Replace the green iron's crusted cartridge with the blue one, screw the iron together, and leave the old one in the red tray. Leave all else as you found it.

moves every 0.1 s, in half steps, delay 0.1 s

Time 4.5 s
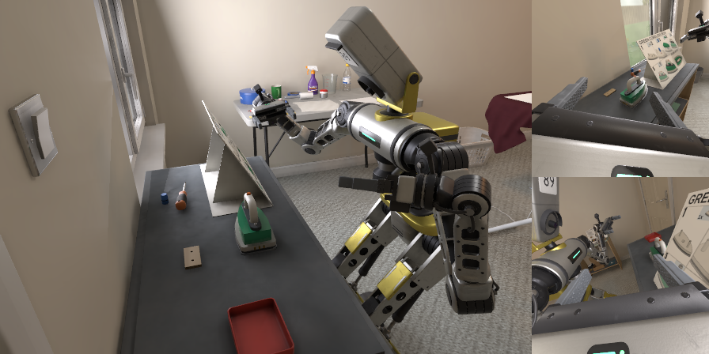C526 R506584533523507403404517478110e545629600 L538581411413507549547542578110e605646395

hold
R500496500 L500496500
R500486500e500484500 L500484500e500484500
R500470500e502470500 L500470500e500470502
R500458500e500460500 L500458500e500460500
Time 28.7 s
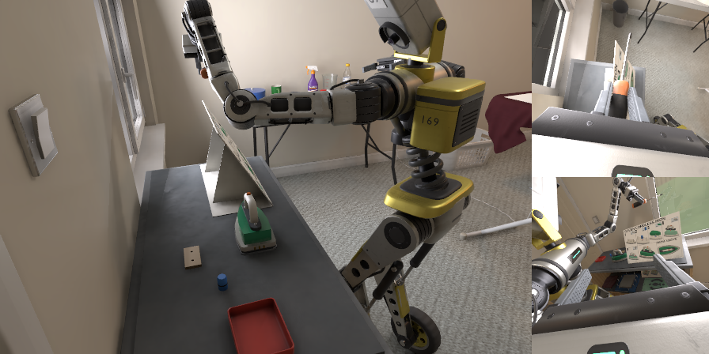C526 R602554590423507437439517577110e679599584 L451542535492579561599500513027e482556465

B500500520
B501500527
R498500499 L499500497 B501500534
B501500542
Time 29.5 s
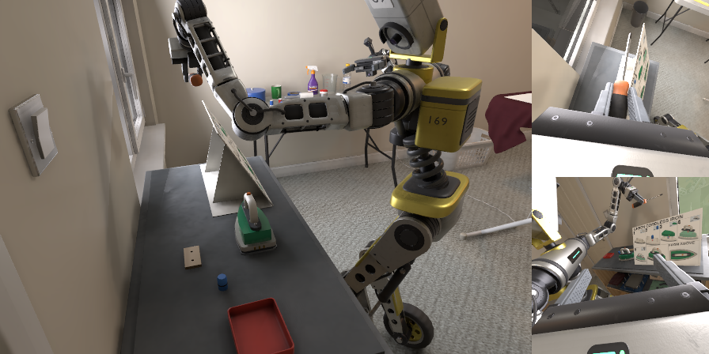C526 R580554587439507421423517561110e653599599 L445542500478578558594500535027e492556436

B501500570
L501500498 B501500574
R498500499 B501500577
B501500579
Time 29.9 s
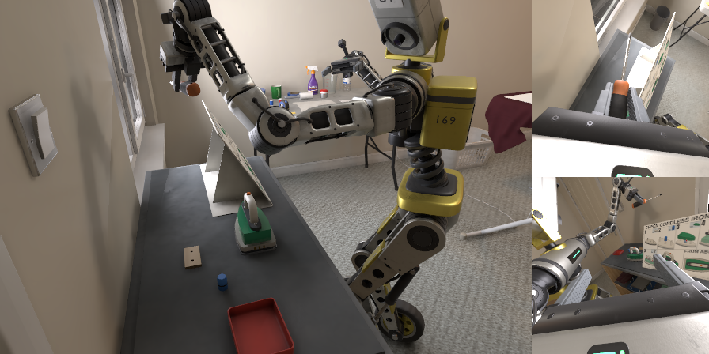C526 R559554579457507410411517543110e628599607 L447542464466579552584500554027e507556412

B501500581
B502500582
B502500582
L500500500499500498500 B501500581
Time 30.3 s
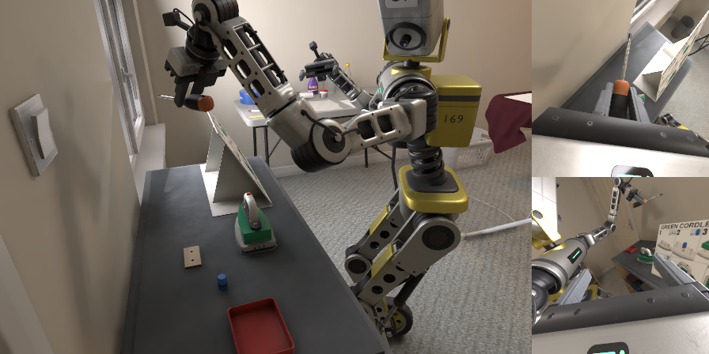C526 R538554564481507402403517520110e598599609 L458542425454578542568500573027e529556390

B501501579
B501501577
R500500500500500500500 B501500575
L500498500 B501500571
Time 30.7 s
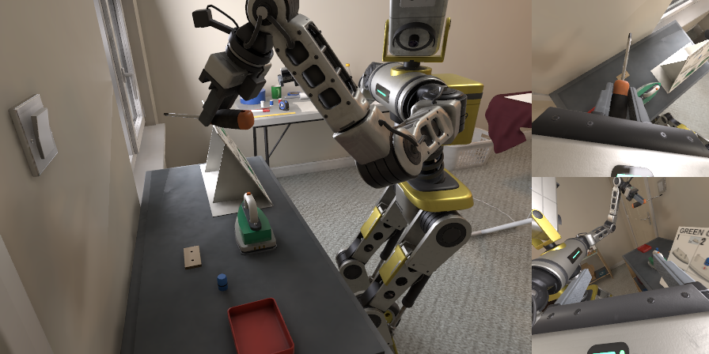C526 R523554546505507400402517496110e570599604 L478542392446579530548500588027e555556374

R501500502 B501500566
B501500561
L498500500 B501500556
R500500502 B501500549
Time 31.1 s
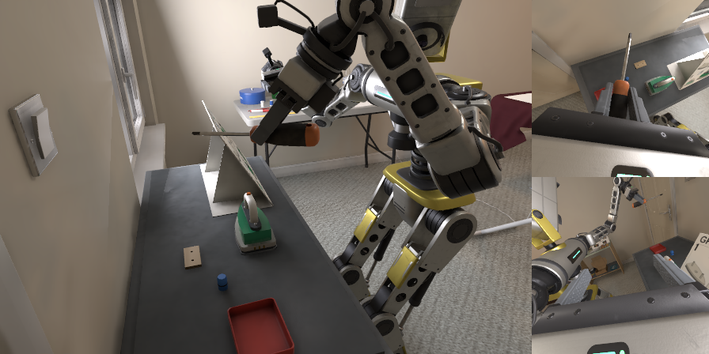C526 R513554528525507404404517476110e549599595 L500542368441579518530500595027e578555367

B501500542
R500500502 B500500536
L500500502 B500500529
B500500521
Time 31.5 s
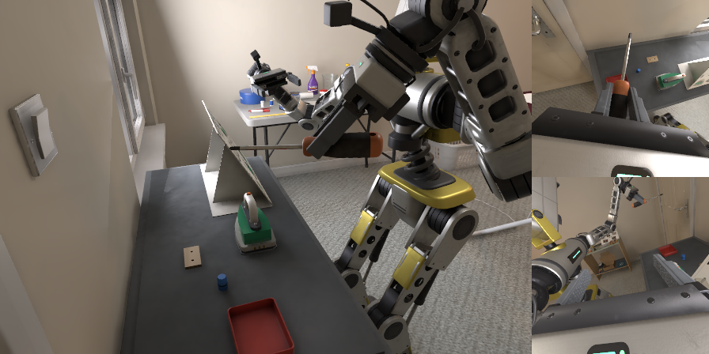C526 R509554517537507407408517465110e537599588 L516542356440579511518500598027e592555365

L498500502 B500500512
R500500502 L496500502
hold
hold
